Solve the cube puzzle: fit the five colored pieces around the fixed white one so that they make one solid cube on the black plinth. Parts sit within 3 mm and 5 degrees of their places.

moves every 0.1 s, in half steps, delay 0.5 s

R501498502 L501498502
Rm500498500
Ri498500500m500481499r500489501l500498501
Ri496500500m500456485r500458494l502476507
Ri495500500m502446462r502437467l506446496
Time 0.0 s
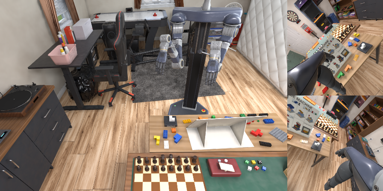C540 R529670536500600500469500405096t515488623i521606624m504606625r487607622l472604602e566684582 L605672498500600500531500595096t515512623i521394624m504394625r487393622l472396602e642684557

Rm502461457r503451448l507440468
Ri498500500m502484470r502479458l505463455
Rl501490466
Rm500499494
Rt500501500i500499500m500500496r500501495l500501494
R506504495499498498500t500509501i500491501m500500497
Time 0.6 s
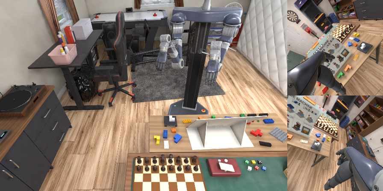C540 R529670536500600500469500405076t515488623i517605624m505552598r489549601l476561605e566684582 L605672498500600500531500595096t515512623i521394624m504394625r487393622l472396602e642683557

R514508486499496496500t500514501i500488501
R524516470499492493500t500515501i500485501
R536522452500488490500t500513500i500486500
R544528440500486487500t500503500i500497500 L501500502
R552532431499484486500t500512500i500489500m500500498r500500498l501501499
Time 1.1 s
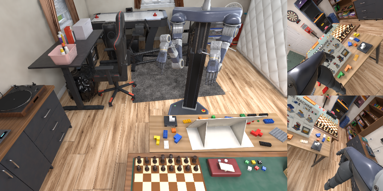C540 R529670535500600500469500405070t515489623i515604624m506544575r490540568l478539561e566684582 L605672498500600500531500595096t515512623i521394624m504394625r487393622l472396602e642683557

R554536427499482483500t500505500i500496500m500499500r500499500l501500500
R555536426499482483500t500510500i500490500m500500499r500500499l500500499
R550534432497484484500t500499500i500502500m500500501r500500501l500500501
R544528440497486487500
R533520455497490490500
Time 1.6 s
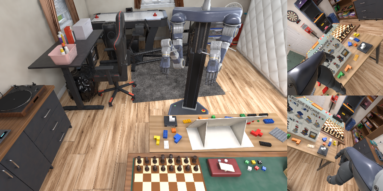C540 R536675525508600500477502403043t515507624i515585625m506544574r490540566l478539560e569684583 L605672498500600500531500595096t515512623i521394624m504394625r487393622l472396602e642684557

R523512471498494494500
R514506486499496496500
R505502496
hold
hold
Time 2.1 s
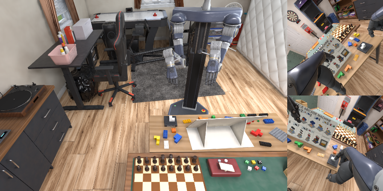C540 R551686504524597503495504400035t515512625i515581625m506544574r490540566l479539560e571683580 L605672498500600500531500595096t515512623i521394624m504394625r487393622l472396602e642684557

hold
hold
hold
R501498504
hold
hold
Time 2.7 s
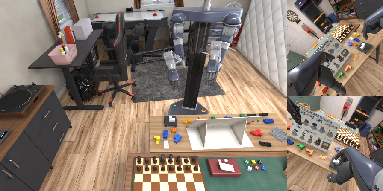C540 R554687501526596503497504400036t515512625i515582625m506544574r490540566l479539560e571682579 L605672498500600500531500595096t515512623i521394624m504394625r487393622l472396602e642684557

hold
B501498501
B503492505
B506484511
R496500501 B509477516
B513470520
B516462525
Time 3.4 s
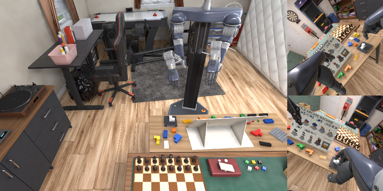C540 R554687502526596503497504400036t515512625i515582625m506544574r490540566l479539560e571682579 L605672498500600500531500595096t515512623i521394624m504394625r487393622l472396602e642684557

B518456529
B520451533
B523447536
B525443539
B526440541
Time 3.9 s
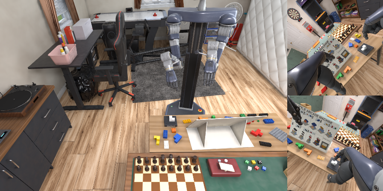C540 R549687498526597504502504400036t515512625i515582625m506544574r490540566l479539560e563682576 L601672497500600500527500596096t515512623i521394624m504394625r487393622l472396602e634683558

B527438543
B527437543
B527436543
B527437543
B527439542
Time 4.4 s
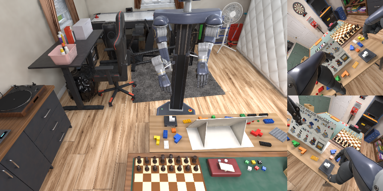C540 R534687484525597508516504401036t515512625i515582625m506544574r490540566l479539560e539682565 L585672491500600500512500599096t515512623i521394624m504394625r487393622l472396602e612684556

B525441540
B524444538
B522449535
B519454531
B516460527
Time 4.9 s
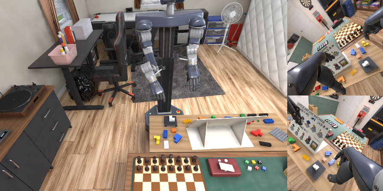C540 R519687467524596512533504406036t515512625i515582625m506544574r490540566l479539560e511682547 L568672482500600500496500600096t515512623i521394624m504394625r487393622l472396602e584684551

B514466523
B512473519
B508480514
B505487508
hold
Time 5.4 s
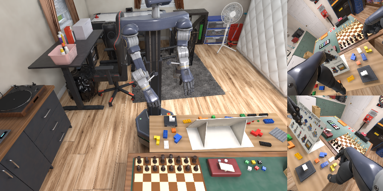C540 R509687450522596515545504411036t515512625i515582625m506544574r490540566l479539560e490682529 L556672472500600500482500598096t515512623i521394624m504394625r487393622l472396602e562684542

hold
hold
hold
hold
hold
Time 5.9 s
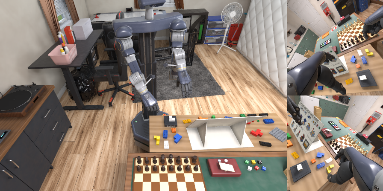C540 R506687443521596516550504413036t515512625i515582625m506544574r490540566l479539560e481682519 L552672467500600500477500597096t515512623i521394624m504394625r487393622l472396602e552684537

hold
hold
hold
hold
R500506503e502506499 L500506503e500506500
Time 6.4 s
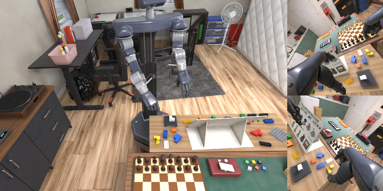C540 R507687444521596516550504413036t515512625i515582625m506544574r490540566l479539560e481682519 L552672468500600500477500597096t515512623i521394624m504394625r487393622l472396602e552684537

R498520501e500520497 L498520501e500520500
R498534501e500534497 L498532501e500534497
R501542502e500542500 L500542503e500542500
R501552502e498544504 L501552502e502546509
R500546503e497542503 L501548502e502544506
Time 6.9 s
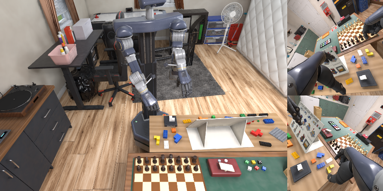C540 R506687444521596516550504413036t515512625i515582625m506544574r490540566l479539560e481682519 L552672468500600500477500597096t515512623i521394624m504394625r487393622l472396602e552684537

R500538503e499540498 L500540503e500540500
R500538503e502540499 L500540503e500540500
R498540501e502540499 L498540501e500540500
R498538501e500538497 L498538501e500540497
R501538502e500540497 L500538503e500540497
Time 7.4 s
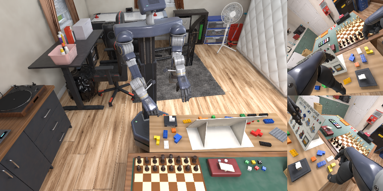C540 R506699444521596517550504413036t515512625i515582625m506544574r490540566l479539560e481691520 L552684468500600500477500597096t515512623i521394624m504394625r487393622l472396602e552693538

R501538502e502540499 L500538503e500540497
R500538503e502540499 L500538503e499540498
R500538503e502538499 L501538502e500540497
R500530503e503536495 L501530502e498536491
R498516501e504526492 L498516501e498524488
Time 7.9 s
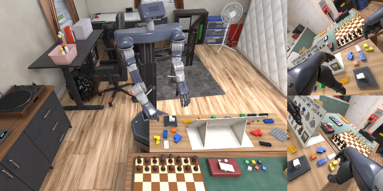C540 R506710444521596516550504413036t515512625i515582625m506544574r490540566l479539560e480702520 L552695468500600500477500597096t515512623i521394624m504394625r487393622l472396602e553704539

L498504501
R500500503
hold
hold
hold
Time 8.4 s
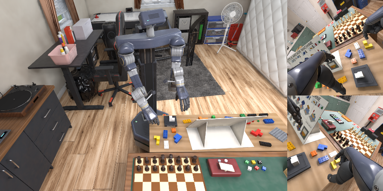C540 R506719444521596516550504413036t515512625i515582625m506544574r490540566l479539560e481714519 L552705468500600500477500597096t515512623i521394624m504394625r487393622l472396602e552715538

R512506495502498499500
R528512487503494495500
R547520479504490492500
R560528472505486488500
R573536466507482486500
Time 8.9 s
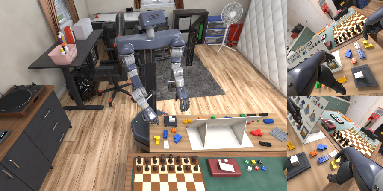C540 R506720444521596516550504413036t515512625i515582625m506544574r490540566l479539560e481715519 L552705468500600500477500597096t515512623i521394624m504394625r487393622l472396602e552716537

R582538461507482484500
R586538460507482484500
R585538461507482484500
R574538464506484485500
R560536472504488489500
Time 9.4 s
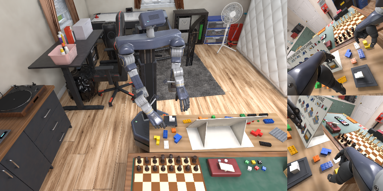C540 R518726438526594523558504419036t515512625i515582625m506544574r490540566l479539560e483712516 L552705467500600500477500597096t515512623i521394624m504394625r487393622l472396602e552716537

R536530484502494493500
R513524494
R502514499
R500504503
R500500503
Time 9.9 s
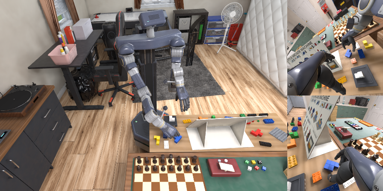C540 R540736428533587536571501430036t515512625i515582625m506544574r490540566l479539560e488702503 L552705467500600500477500597096t515512623i521394624m504394625r487393622l472396602e552716537

hold
hold
hold
R498510501
R498522501500498500500
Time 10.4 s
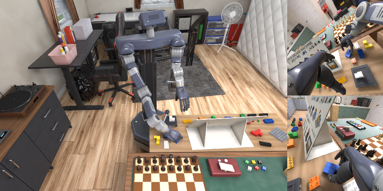C540 R544741427534586537573500431036t515512625i515582625m506544574r490540566l479539560e488698499 L552705468500600500477500597096t515512623i521394624m504394625r487393622l472396602e552716537

R500528503
R500528503
R500526503
R498520501
hold
hold
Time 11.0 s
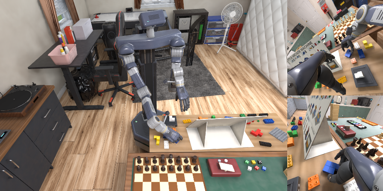C540 R544744426534586537573500432036t515512625i515582625m506544574r490540566l479539560e488698499 L552705468500600500477500597096t515512623i521394624m504394625r487393622l472396602e552716537

R500498503
hold
hold
hold
Rt500505500i500495500
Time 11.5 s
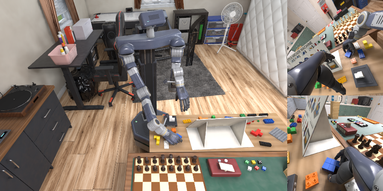C540 R544750426534586537573500432036t515512625i515582625m506544574r490540566l479539560e487698498 L552705467500600500477500597096t515512623i521394624m504394625r487393622l472396602e552716537

hold
Rt500505500i500495500
Rt500504500i500495500
Rt500504500i500495500
Rt500504500i500495500
Rt500501500i500498500l500500499
Rt500506499i500494499m500500499r500500498l500500498
Rt501510498i501490498m500500497r500500497l501500497
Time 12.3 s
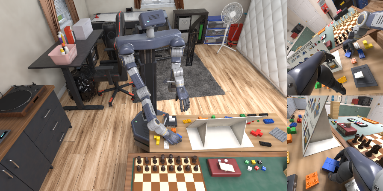C540 R544750426534586537573500432027t515517625i515576625m506544574r490540566l479539560e487698498 L552705467500600500477500597096t515512623i521394624m504394625r487393622l472396602e552716537

Rt500511498i501489498r500500497
R500490503t500512498i501487498m500500497r500500497l501501497
R500476503m500500497r500500497
R500460503t501512498m500500497r500500497l500500498
R498446501m500500497r500500497l500500498
R498446501
R500458503m500500497r500501497l500501498
R500474503
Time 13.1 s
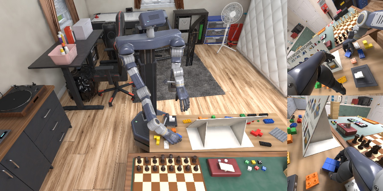C540 R544748426534586537573500432024t515519624i515573626m506544571r490540562l479540556e487698498 L552705467500600500477500597096t515512623i521394624m504394625r487393622l472396602e552716537

Rm500500497l500501498
Rm500501498r500501499
hold
hold
Rm500501499r499501499
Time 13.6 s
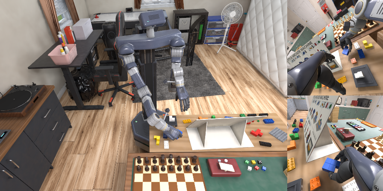C540 R544737427534587537573500432024t515519624i515573626m506544567r490540559l479540553e489698499 L552705468500600500477500597096t515512623i521394624m504394625r487393622l472396602e552716537

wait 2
R499496506494498502500 L509502511
R500494513488496505500 L522504521
R501490520482494507500e509518526 L536506535
R502488527478492508500e510522534 L550508545
R500486531473488512500 L562510553
R500486534469486513500 L570514559
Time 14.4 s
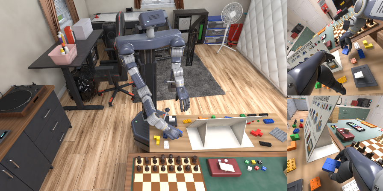C540 R544736426534587536573500432025t515519624i515573626m506545563r490542556l478541551e489698499 L552705468500600500477500597096t515512623i521394624m504394625r487393622l472396602e552716537

R500486534469488513500 L572514562
R500486534469488513500 L572514562
R498486535469488513500 L571514564
R498488535469486513500 L569514562
R500488534469486513500 L560512554
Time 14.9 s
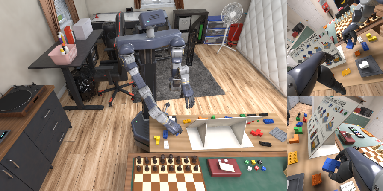C540 R544734432524595520579493439025t515519624i515573626m506545563r490542556l478541551e490704507 L566708479500600500477500597096t515512623i521394624m504394625r487393622l472396602e556720545

R500488534469488513500 L548510543
R498488535469488513500 L535506530
R497488534469488513500 L522504521
R497490534469488513500 L509502511
R497490534469488513500
